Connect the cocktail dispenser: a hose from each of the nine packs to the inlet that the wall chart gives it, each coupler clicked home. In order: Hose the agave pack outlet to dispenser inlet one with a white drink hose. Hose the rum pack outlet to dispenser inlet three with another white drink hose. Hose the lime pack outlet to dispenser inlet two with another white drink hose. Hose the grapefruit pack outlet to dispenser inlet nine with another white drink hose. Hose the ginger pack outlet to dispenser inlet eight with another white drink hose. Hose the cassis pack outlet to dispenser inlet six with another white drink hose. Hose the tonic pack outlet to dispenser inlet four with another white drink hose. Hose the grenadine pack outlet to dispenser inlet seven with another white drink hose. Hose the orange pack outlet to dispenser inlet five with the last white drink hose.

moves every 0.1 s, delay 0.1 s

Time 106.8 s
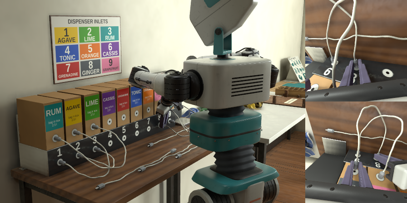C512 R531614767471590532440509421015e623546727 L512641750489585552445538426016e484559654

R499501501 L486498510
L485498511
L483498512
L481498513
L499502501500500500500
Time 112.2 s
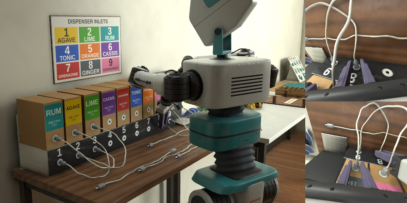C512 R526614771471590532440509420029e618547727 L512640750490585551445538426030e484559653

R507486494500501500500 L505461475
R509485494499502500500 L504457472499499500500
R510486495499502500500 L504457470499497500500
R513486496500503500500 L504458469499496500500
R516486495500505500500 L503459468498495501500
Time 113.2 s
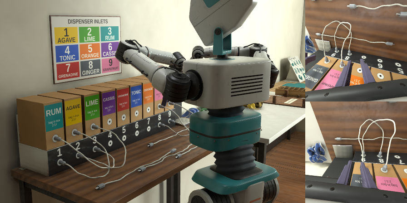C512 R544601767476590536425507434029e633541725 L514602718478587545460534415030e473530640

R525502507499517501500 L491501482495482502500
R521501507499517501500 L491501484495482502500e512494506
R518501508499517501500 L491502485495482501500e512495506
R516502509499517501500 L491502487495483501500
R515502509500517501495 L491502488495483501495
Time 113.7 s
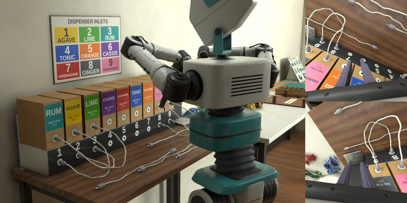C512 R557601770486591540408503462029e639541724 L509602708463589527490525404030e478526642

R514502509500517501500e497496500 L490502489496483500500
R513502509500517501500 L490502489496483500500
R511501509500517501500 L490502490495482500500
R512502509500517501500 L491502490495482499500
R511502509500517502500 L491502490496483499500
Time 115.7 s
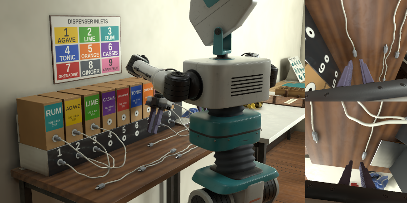C512 R573633785520590538418495557024e625552728 L496634693474591467578500438025e483547652

hold
hold
hold
hold
R496505504500501500500 L500505500500499500500
R491512508 L499511500
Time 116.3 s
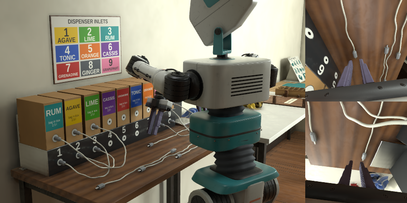C512 R573634785520590538418494557024e625553728 L496635693474591467578500437025e482547652

R488519510499502500500 L498518500500499500500
R487523510 L498521500500499500500
R489524509500501500500 L498522500500499500500
R493522506501501500500 L499521500
R497516503 L500516500
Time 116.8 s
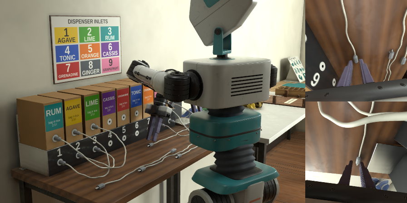C512 R567645790521591536420495559024e614559728 L496645693475591466579500439025e483553653

R499509501500500500475 L500510500500500500475
R499504501 L500505500
R499503500 L500502500
hold
hold
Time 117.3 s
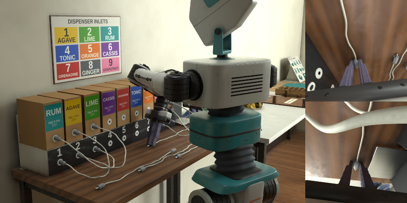C512 R566650790522591536420495560016e611563728 L496650693475591466579500439016e484557654

hold
hold
hold
R504491495 L505491498
R510481489 L512481495
R519473481 L522472490
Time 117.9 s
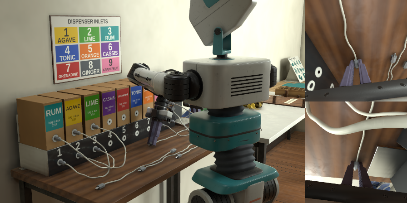C512 R567647789521591537420495559016e612561728 L497647692475591466579500439016e484556653

R528470473 L531470483
R535474470 L537474477
R539481469499501500500 L540480473
R541484469 L541483470e507483500
R540481471 L539481471e509481500
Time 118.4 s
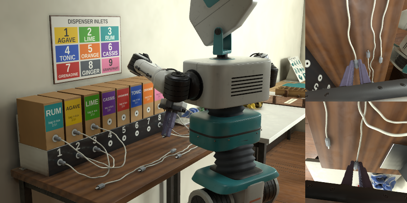C512 R584634774520591537420494559016e636552726 L516634680474591467579500439016e484545653

R532471476 L532471477e507480498
R521462482499499499500 L521461483499501499500
R502460485499493499500 L505460490499506499500
R484463486499487499500 L491464495499512500500
R475472485500484498500e493486501 L484473496499516500500
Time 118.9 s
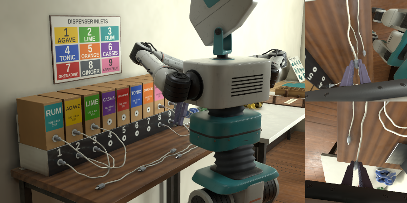C512 R594616762518591538416494553016e655547719 L526616671473591469575500434016e487533650

R473481484500483499500e490488502 L481482496500518500500
R473488483500482499500e492492502 L481488497500519501500
R472491483499481500500e492494502 L482490497500518501500
R471492483499481500500e489495503 L482492496499518500500
R470493482500482500500e488494503 L480493496499518500500
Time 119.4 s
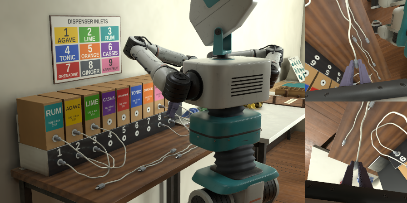C512 R579607754506591542403496522016e650542720 L516607669463591480548500412016e481527644

R468495479500482499500 L479494496500518500500
R466494479500482499500 L478495495500518500500
R463495478500481500500 L477495495500518501500
R462496476500481500500 L476496495500518501500
R460497475500482500500 L474496495500518500500
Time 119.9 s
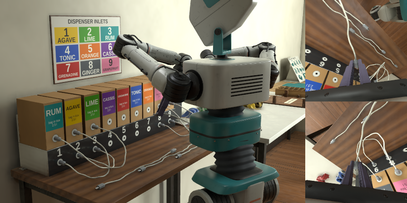C512 R560604742492591542401497487016e641539723 L504604666458591494515500401016e470525635

R458497473499482500500e470491503 L472497495500518500500
R455498472500482500500 L471498495500518500500
R454498472500482500500 L471499494499518501500
R454499471500482500500 L471499494499517501500e477505463
R453500470500482500500 L471500494500517500500e479506459
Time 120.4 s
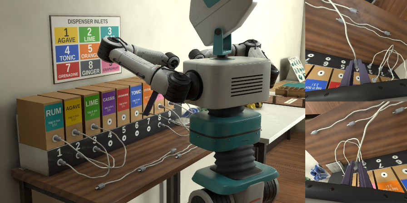C512 R536603727480591537411499454016e623535725 L489603663459591508480500402016e457527618

R453501470500483500500 L471501495500517500500
R453501470500484500500 L471501495500516500500
R454503470500485501500 L472503496500514501500
R455506470500486501500 L474505497500513501500
R457513473501488501500e461506488 L476507499500512501500
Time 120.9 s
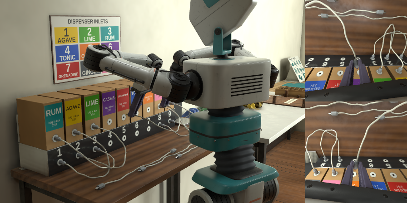C512 R510604711470591529429499430016e601535722 L473604661463591520452500412016e447533596

R460523477500490501500e464511488 L477509500500510500500
R469536485500493501500 L481511502500507500500
R479546494500496501500 L485512504500504500500
R486550502 L489513506
R490550506 L490512507
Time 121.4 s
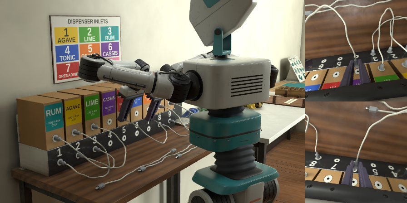C512 R493622702466591525440499420016e583543717 L462610662466591525440500420016e444541583

R489544509500500500500 L488510509
R488534511 L487508510
R489520510 L488504509
R492508508 L491501507
R496502504 L495500504
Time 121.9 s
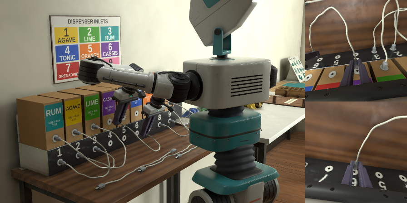C512 R486640707466591525440499420016e577556715 L456614667466591525440500420016e443543585

hold
R500500501
hold
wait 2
R499500500
R498500502
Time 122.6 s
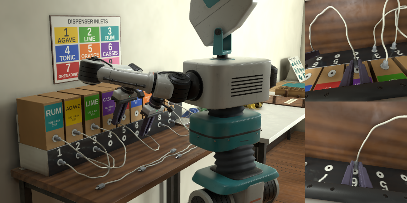C512 R486640707466591525440499420016e576556715 L455614667466591525440500420016e443543585

R497500503
R496500503
R495500502
R495500503
R496500503
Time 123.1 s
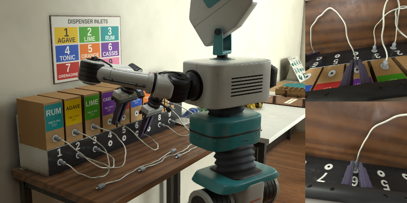C512 R484640709466591525440499420016e575557714 L455614667466591525440500420016e443543585

R496499504501500501500
R495499505
R494499505
R493499506
R493498506
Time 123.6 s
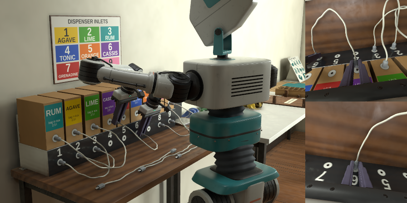C512 R482640710467591524440500420016e574558713 L455614667466591525440500420016e443543585

R492499507
R490499508
R489499509
R490498508
R489498509
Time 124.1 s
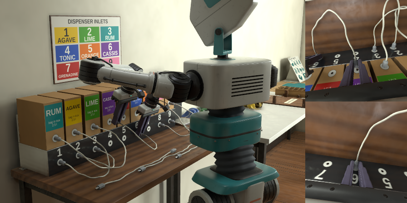C512 R481640711468592524440500420016e573558712 L456614667466591525440500420016e443543585

R487498510
R485498512
R499502501500500500500
hold
hold
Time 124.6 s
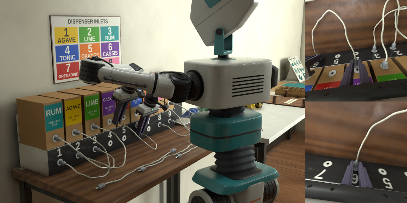C512 R481640711469592523440500420016e572558712 L456614667466591525440500420016e443543585

R498501501
hold
hold
L499501501
L498501503
L497501504
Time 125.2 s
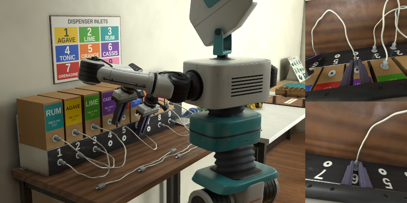C512 R481641711469592524440500420015e572558712 L455614667466591525440500420016e443543585

L496501504
L495501503
L495500503
L495500503
L495500504
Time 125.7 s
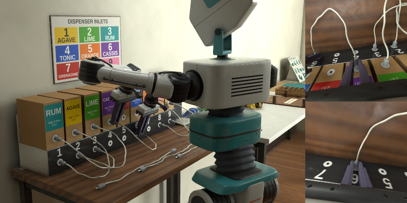C512 R481641711469592524440500420015e572558712 L453614669466591525440500420016e443544586

L494500505
L493500506501500501500
L493500506
L492500506
L491500507
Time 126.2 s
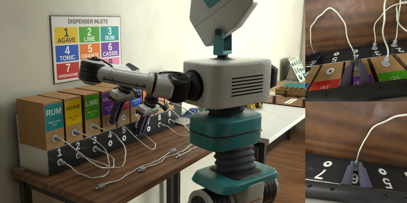C512 R481641711469592524440500420015e572558712 L452614670467591524440499420016e443544586

L489500508
L488500509
L489500508
L487500510
L486499511
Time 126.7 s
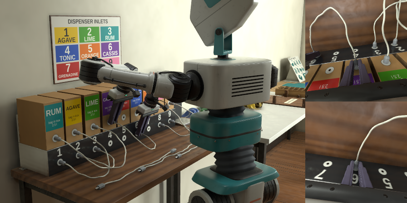C512 R481641711469592524440500420015e572558712 L451614671468592524440499420016e443544587

R499502501 L498502501500500500500
hold
hold
hold
hold
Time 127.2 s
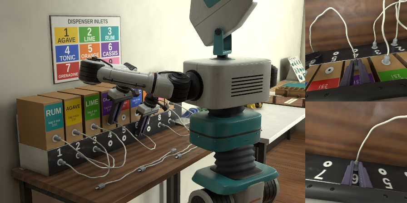C512 R481641711469592524440500420015e572558712 L451615671468592523440499420016e443544587

hold
R500502500 L501502500
R502502499 L503502498
hold
L503501498
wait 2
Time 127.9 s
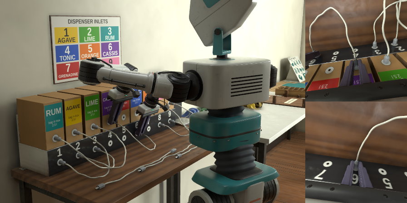C512 R481641711468592524440500420015e573558712 L451615671467591524440499420016e443544587

R500500500500500500500 L500500500500500500500
hold
hold
hold
R501500500500500500514 L501500500500500500514
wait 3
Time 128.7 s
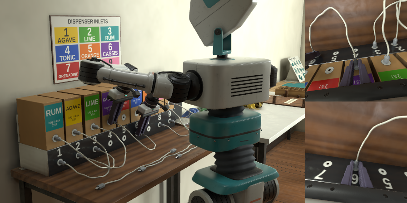C512 R481641711468592524440500420028e573558712 L451615671467591524440499420016e443544587

hold
R499500500
R501496499 L500499499
R506487495500500499500 L503496497500500499500
R511475492 L507492494499500499500
R516462489 L508487493
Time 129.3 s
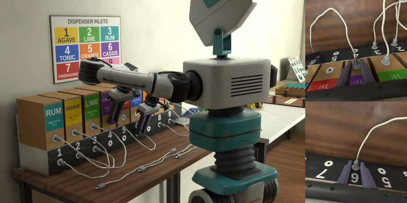C512 R482638710469592524440500420029e573556713 L451614670468592524440499420030e443544586

R519453488499501500500 L509484492500499500500
R520450488499502500500 L509483490
R521451488500503499500 L510483487500498500500
R524452489500504499500 L512484481500497500500
R527459492500507499500 L513486474500495500500
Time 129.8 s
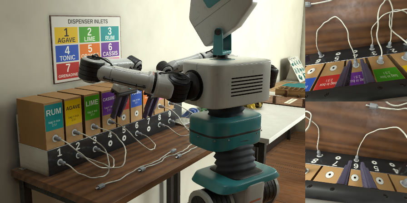C512 R492614704469592525438500422029e582541716 L456605665467592523441499419030e443541583

R529475497500512500500 L512491464500491500500
R527490500500517500495 L508497460500488500495
R523497500500519500500 L502500464499486500500
R520500499500519500500 L496501469499486500500e502502482
R519501499500519500500 L492501472499486499500
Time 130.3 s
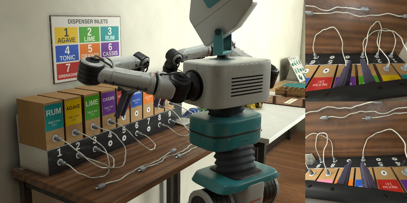C512 R507601702475591532421500439029e589532716 L461601647463591518456500410030e444542573

R518500498500519499500 L491500473499486499500
R517500497501519499500 L490500475499486500500
R516501498501519500500 L489500476500486501500
R516500498500518500500 L489500478500486501500
R514500497500515500500 L491500482500488501500
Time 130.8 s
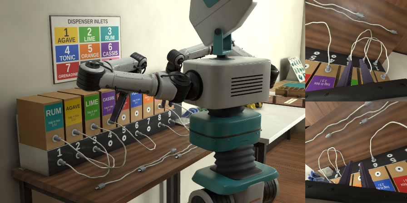C512 R516601701488591540404500471024e587529714 L456601632461592507482500402025e446546562

R509500498501510500500 L493500488500492501500
R505500499500506500500 L496500492500496501500
hold
hold
hold
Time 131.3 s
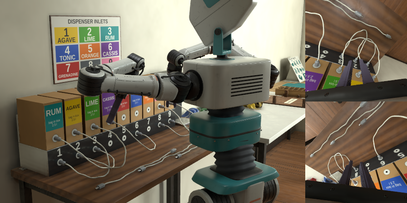C512 R521601700495591541401500488024e586528713 L453601626459591502495500400025e447548558

hold
hold
B500500508
B500500524
L499500499 B500500542
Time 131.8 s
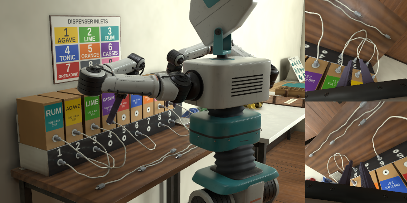C512 R519601699494591541401500486024e585528713 L453601624459591501496500400025e447548557

B500500553
R499500499 L499500499500499500500 B500500555
B500500547
B500500532
R501500501 B500500514
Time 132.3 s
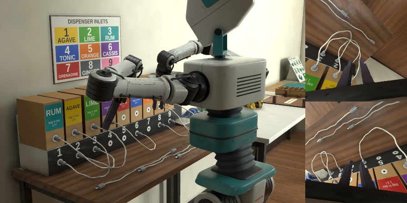C512 R503601686487591539405500468024e565528713 L451601601459591494515500401025e458548535

L501500501
R501500501500500500500
L500500501
hold
hold
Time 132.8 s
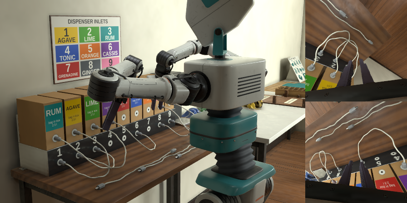C512 R503601686487591539405500467024e563528713 L452601600459591493516500401025e460548532

hold
R503502498500504500500 L500502496500497500500
R506503495500508500500 L499504491499494499500
R509506492500512500500 L499506486499491498500
R512508490500515500500 L499507484499488498500
R514509489500517500500 L499509482498487499500
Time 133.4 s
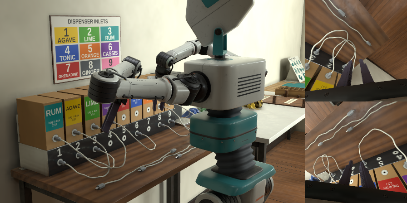C512 R505603684491591540402500478024e561528711 L451603596461592489525499403025e460549531

R514510489500517500500 L499510482498487499500
R513511489500517500500 L499511482499487498500
R512512489500517499500 L499512482499487498500
R512513490500516499500 L499513483498487499500
R513515490500516500500 L498515484498487500500
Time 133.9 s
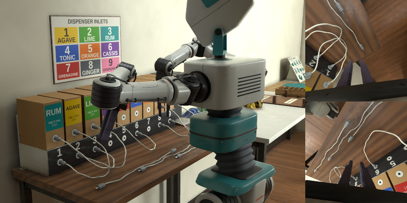C512 R512608678504591541401500510024e555530706 L451609586469592478548495412025e463553527

R512517490500517500500 L499517484499487501500
R512520490500517500500 L499519484500487502500
R511523491500517500500 L499523485501487502500
R510527492500516500500 L499527486501487503500
R508532493500515500500 L499532488501488504500
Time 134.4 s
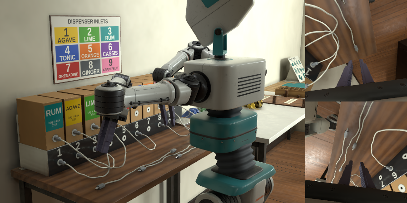C512 R519619672517591538409500541024e551536704 L450619578474591469568495427025e465557523

R506535494500514500500 L500535491501490504500
R504529497500510500500 L500528495501493502500
R502519499500505500500 L500518499501496501500
R500509500 L500508500
hold
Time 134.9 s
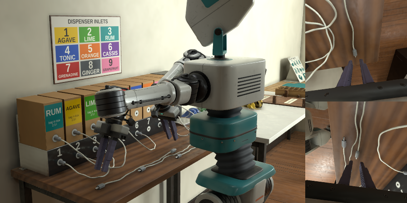C512 R522634670526590534420500560024e547545702 L450634574474590466580500440025e466559523

R500500500 L500500500
hold
R500500500 L500501500
R500506501 L500506500
R500513501499500501500 L499513500
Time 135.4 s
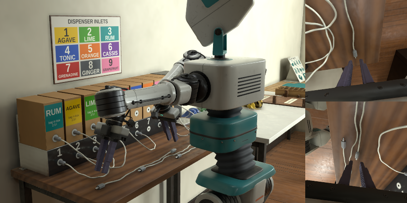C512 R522635670526590534420500560024e547546702 L450635574474591466580500439025e466559523

R499520502 L499520501
R499523502 L499524500500499500500
R500523501 L499523500
R500520500 L500520500
R500514500 L500514500
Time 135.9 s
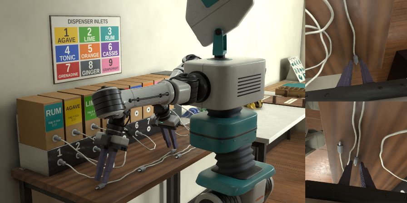C512 R522645671525591533420500560024e546552702 L449645574475590466580500440025e463560526

R500508500500500500475 L500508501501500500475
R500504500 L500504500
R500502500 L500502500
hold
hold
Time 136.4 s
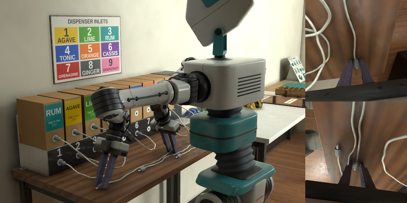C512 R522650671525591533420500560016e545555702 L450650573475591466580500440020e463560527

hold
hold
hold
R499489500500498500500 L500490501500503500500
R498476499500494500500 L501476503500506500500
R497462499500490500500 L502462505499510499500
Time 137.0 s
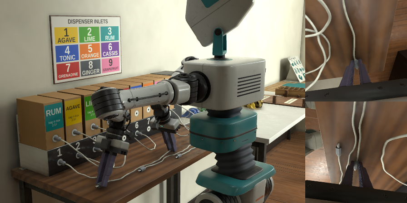C512 R521646671524591534419500558015e545553702 L449647574474591467578500438016e463560526

R496454499500487500500e506467500 L502453508498514497500
R495453501500485500500 L502453512498516494500
R495457503501483499500 L503457514498516493500
R494463506501482499500 L502463517500517493500
R493468507500483500500 L502468519501518494500
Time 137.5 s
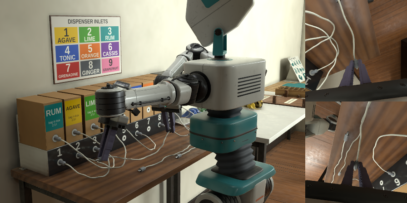C512 R519623671513591540406500533015e549538703 L451623580474593473558493419016e466558523

R493473508500483500500 L502473521503518496500
R493477510501482500500 L501477522505517497500
R492481511501482500500 L501481523506517498500
R492484511500483499500 L501484524507517498500
R492487512500484499500 L502486526507517499500
